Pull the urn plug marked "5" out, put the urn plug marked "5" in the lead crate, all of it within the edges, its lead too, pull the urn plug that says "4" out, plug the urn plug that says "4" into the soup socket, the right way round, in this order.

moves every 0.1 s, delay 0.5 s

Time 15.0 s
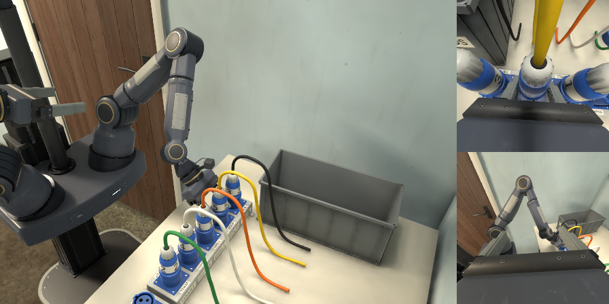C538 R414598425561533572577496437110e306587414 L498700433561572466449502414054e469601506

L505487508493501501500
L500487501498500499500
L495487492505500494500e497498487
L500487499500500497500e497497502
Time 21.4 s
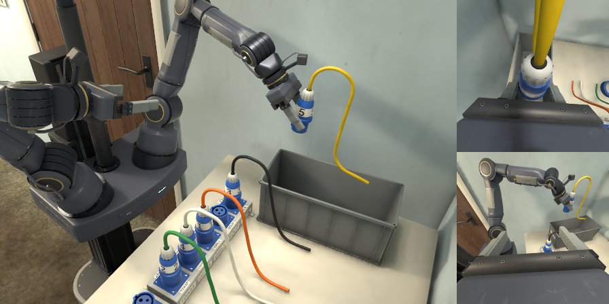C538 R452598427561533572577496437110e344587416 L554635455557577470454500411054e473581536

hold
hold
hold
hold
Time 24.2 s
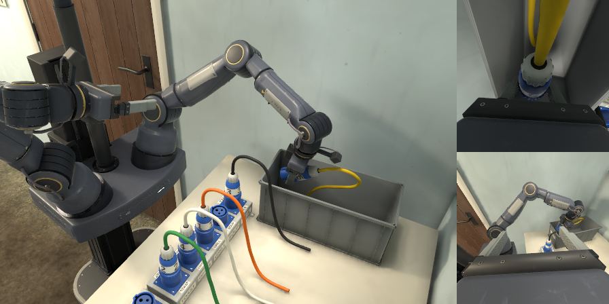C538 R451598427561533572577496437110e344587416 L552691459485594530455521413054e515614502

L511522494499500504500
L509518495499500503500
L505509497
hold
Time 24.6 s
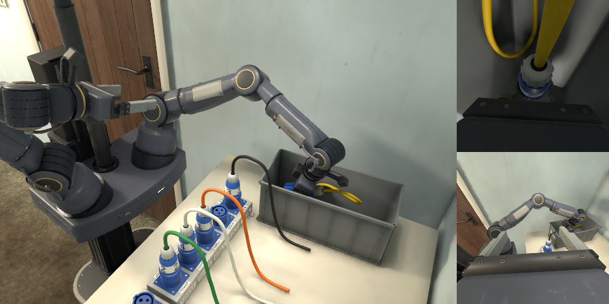C538 R451598427561533572577496437110e343587416 L555704456476591534455520413054e520628493

L499499500500500500500
L499499501
hold
L499499501500500500518
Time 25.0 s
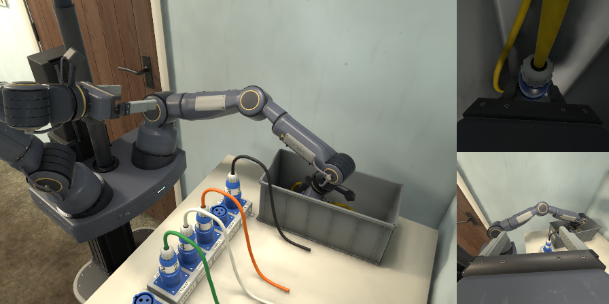C538 R451598427561533572577496437110e343587416 L559712454471590533455518413054e522639488

hold
hold
hold
L500497500499500499500
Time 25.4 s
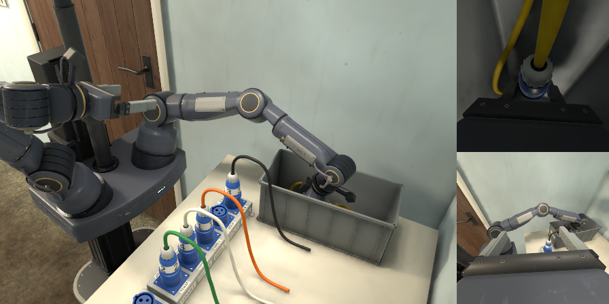C538 R451598427561533572577496437110e343587416 L559712454471590533455518413054e522640488

L501488499498501498500
L501476498496501495500
L501462497493501492500
L500453498491502490500
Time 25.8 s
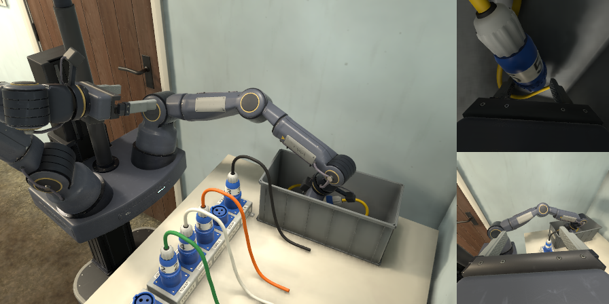C538 R451598427561533572577496437110e343587416 L559712454471590533455518413072e522640488

L498451498488502488500
L495453499487501487500
L492457500487501487500
L491458500486501487500
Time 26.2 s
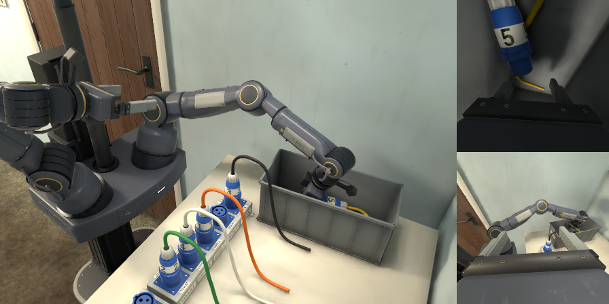C538 R451598427561533572577496437110e343587416 L560703453478593528455515412072e520630492

L492460501487501487500
L492460502488501486500
L491462503489501486500
L491464503490500485500
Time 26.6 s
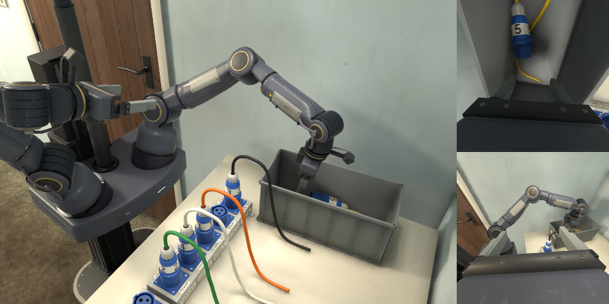C538 R451598427561532572577496437110e344587416 L558683452497599510455507411072e513610507

L492465504491500484500
L492465504492500484500
L493466504492500484500
L493468504493500485500
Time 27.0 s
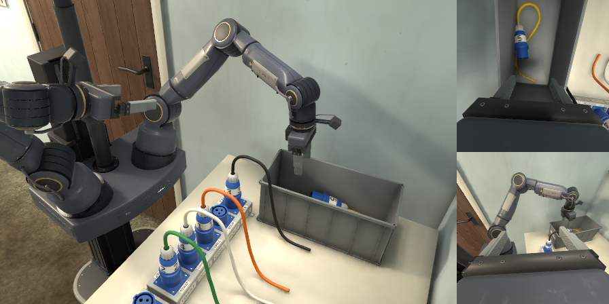C538 R451598427561533572577496437110e344587416 L555666453517598492454500411072e500595521

L494474504494500488500
L495482502496500492500
L497491501498500496500
hold
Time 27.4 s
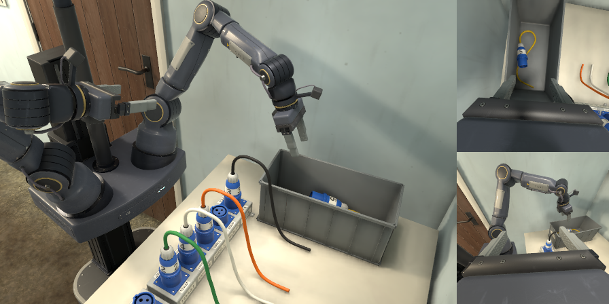C538 R451598427561533572577496437110e344587416 L552651454540589479454500411072e485586531

hold
hold
B497498502
B489491508
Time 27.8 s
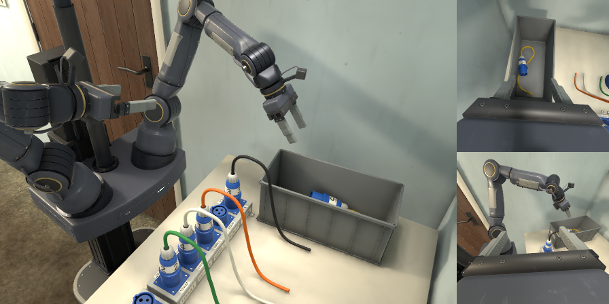C538 R451598427561533572577496437110e344587416 L550643455551582474454500411072e477583534

B478480515
B468471522
B461465527
B458461530
B458462530
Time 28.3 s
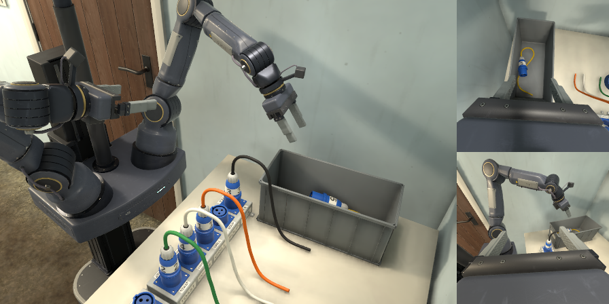C538 R451598427560533573578496437110e342587416 L550644456551582474455500411072e473583535

B462466528
B469472522
B479481515
B490491507
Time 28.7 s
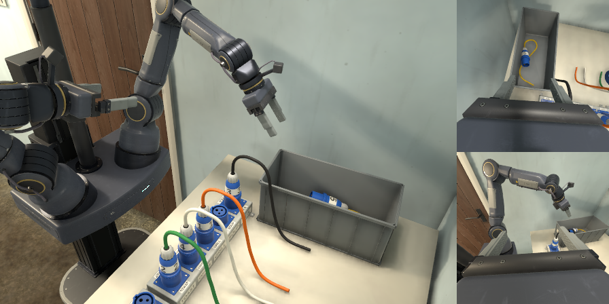C538 R434598430555533577582496443110e326587410 L531643465553582477461500408072e448582539

hold
hold
hold
hold
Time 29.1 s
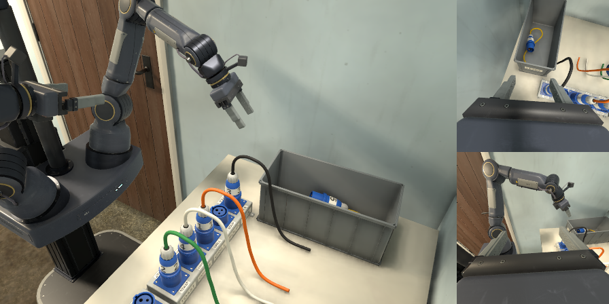C538 R418598431550532581586496449110e314587404 L512643474554582482468500405072e427583541

L491502493500501499500
L485507484499502499500
L477511475499502498500
L471514469499503497500
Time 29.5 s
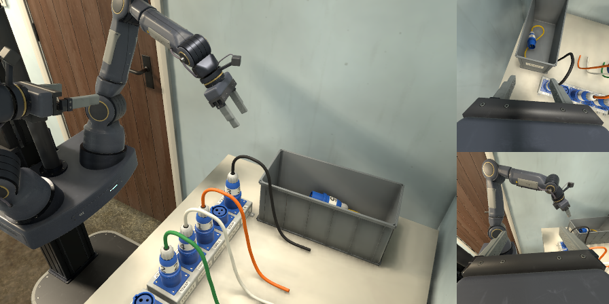C538 R418598431549533581586496449110e313587404 L511644474554582482469500405072e426583541

L467517464499504497500
L467517463498504497497
L467516464498504497500
L466517464499504497500
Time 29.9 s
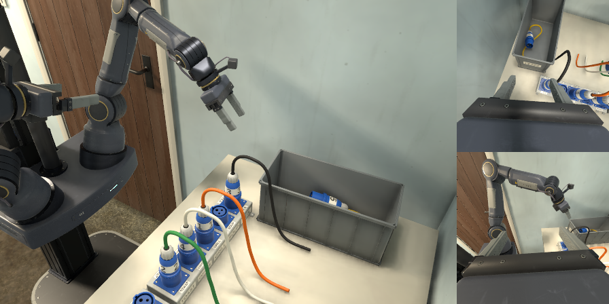C538 R417598431549533581586496449110e313587404 L507645470555581480467500406072e426582540

L466517463499504497500
L467517463498504497496
L466517463498504497500
L467517464499504497500
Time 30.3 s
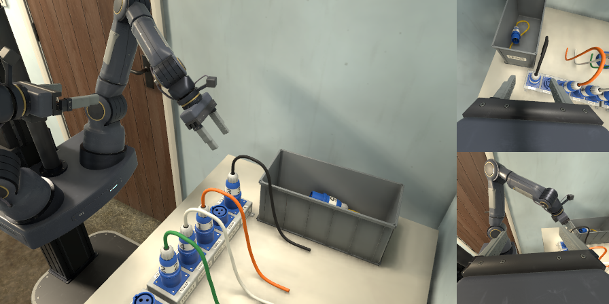C538 R417598431549533581586496449110e313587404 L493653454558578476462499408072e430583536

L466517463499504497500
L467516464498503497500
L467516464498503497500e512512458
L470515467499504498497
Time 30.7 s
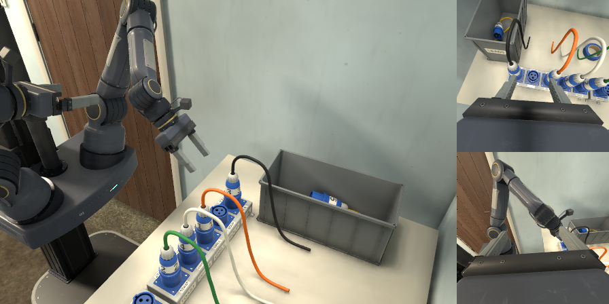C538 R417598431549533581586496449110e313587404 L479660439560575471457500410068e437584525

L476512475499503498500
L484507484499502498500
L491504492
hold
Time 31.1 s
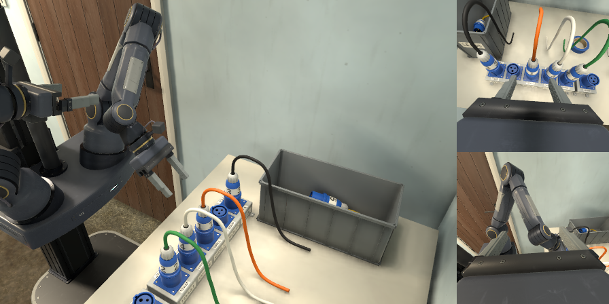C538 R417598431549533581586496449110e313587404 L465668423561572467452500412068e442588507

hold
hold
hold
hold
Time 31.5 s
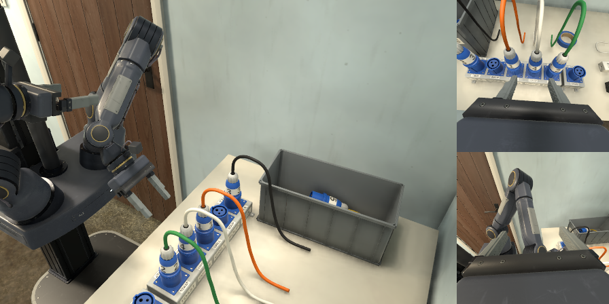C538 R417598431549532581586496449110e313587404 L455673413562570463449501414065e443591496

hold
hold
L500499502
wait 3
L504507498
L509516495
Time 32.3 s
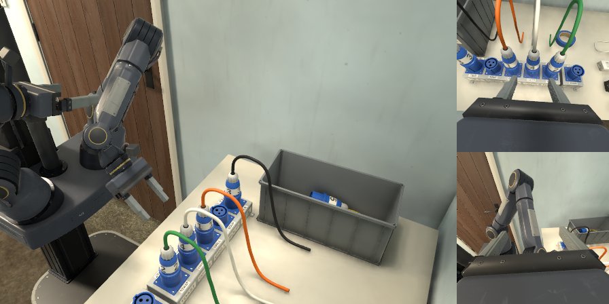C538 R417598431549532581586496449110e313587404 L455673412562569463449501414065e443591497

L515525493
L518530491
L519533490
L518531490
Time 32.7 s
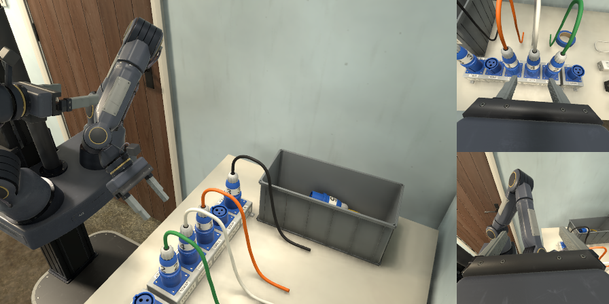C538 R417598431549532581586496449110e313587404 L456674412562569463449501414065e443592496

L517525492
L514518493
L513513494
L513510493
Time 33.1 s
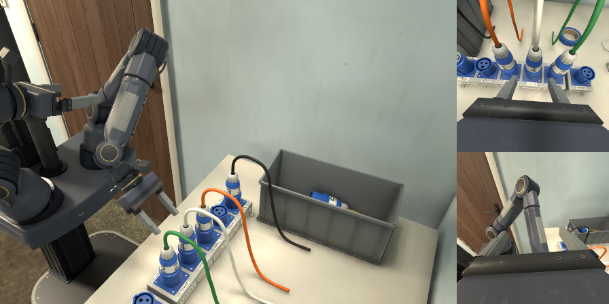C538 R417598431549533581586496449110e313587404 L464686408562570464449501414065e448599489

L513509493
L513508493
L512507494
L511506495
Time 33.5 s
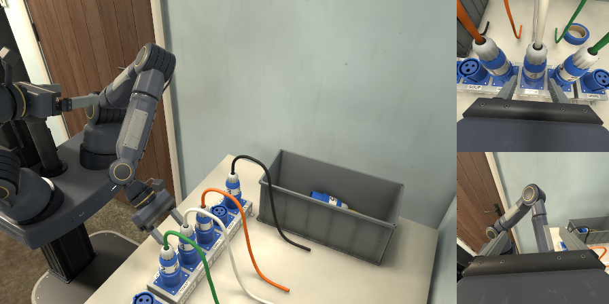C538 R417598431549532581586496449110e313587404 L470695404562570464449501414065e452605484

L506503497
hold
hold
L499499502499500500460
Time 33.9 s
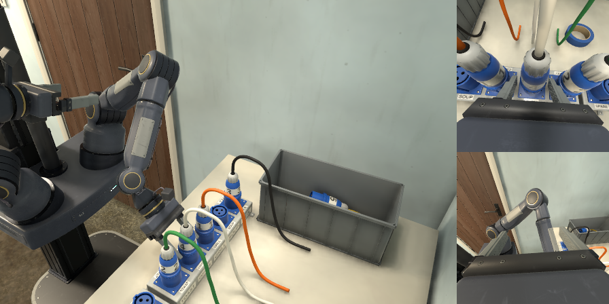C538 R417598431549532581586496449110e313587404 L476699400562570463449501414065e454609481

L500499502499500500460
L500500501500500500460
L499499500500500500460
L500499502500500500490
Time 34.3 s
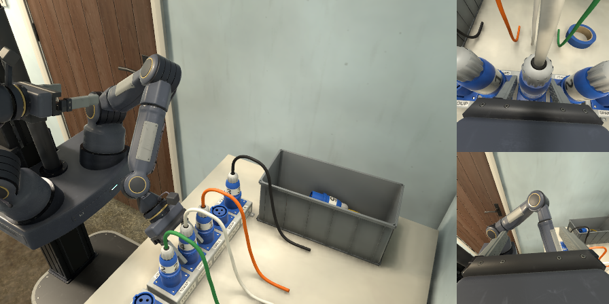C538 R417598431549532581586496449110e313587404 L478700399562570463449501414065e455610481

L500499502500500500490
L500499502500500500490
hold
hold
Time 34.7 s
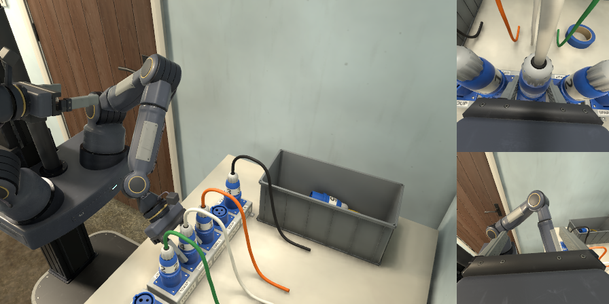C538 R417598431549532581586496449110e313587404 L478700399562569463448500414054e455610481

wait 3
L500496501
L499493500
L497491496503500499500
L495489494504500498500
L500488501498500500500
L504488508494500502500
L500487502498500499500
L496487494504499495500
L499487500500500498500
L503487507494500501500
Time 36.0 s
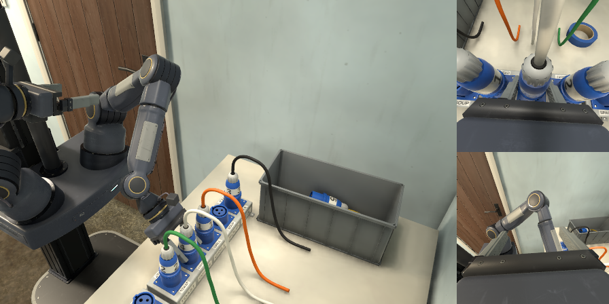C538 R418598431549533581586496450110e313587404 L478700399561571465449502414054e454610481

L500487501498500499500
L496487494504500495500
L499487500500500497500
L503487507493500501500
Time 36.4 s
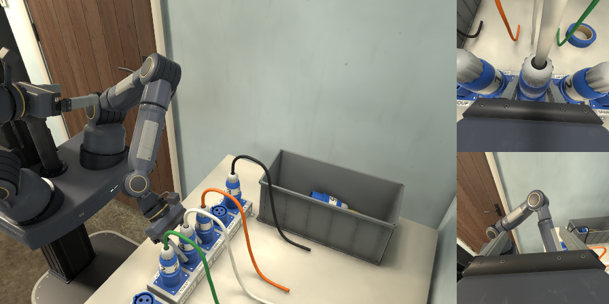C538 R417598431549533581586496450110e313587403 L478700399561571465449502414054e454610481

L500487501498500499500
L496487494505500495500
L499487500500500498500
L503487507493500501500
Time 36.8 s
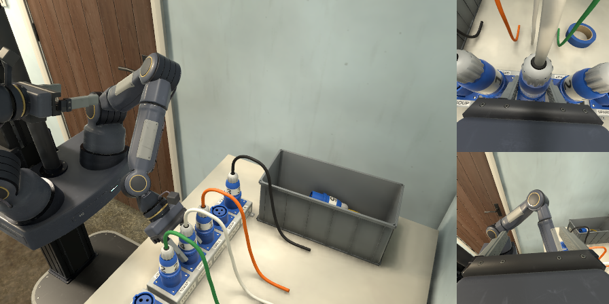C538 R417598431549533581586496450110e313587403 L478699399561571465449502414054e454610481

L500487501498500499500
L496487494505499495500
L499487500500500498500
L504487508492500502500
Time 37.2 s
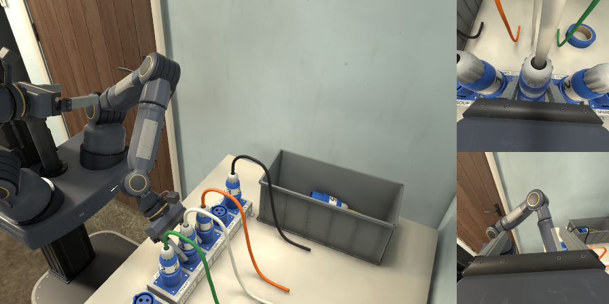C538 R417598431549533581586496450110e313587403 L478699399562571465449503414054e454609481

L503487506495500500500
L500488501501499497500
hold
L499488500
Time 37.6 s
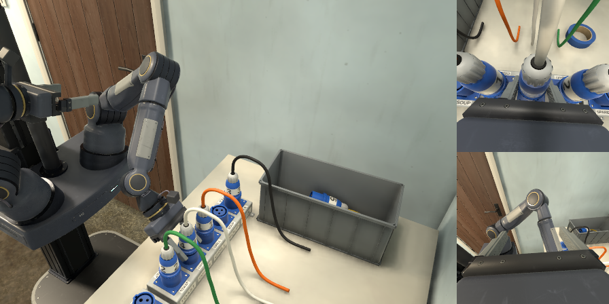C538 R417598431549533581586496450110e313587404 L478699399562571466449503414054e454609481

hold
hold
L497488496502500496500
L496488494503500495500
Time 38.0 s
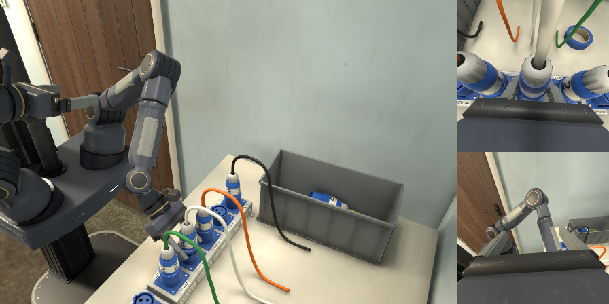C538 R417598431549532581586496449110e313587403 L478698399560571463448499414054e454608482

L500488501497500499500
L504488508493500501500
L500488501498500499500
L496488494505499495500
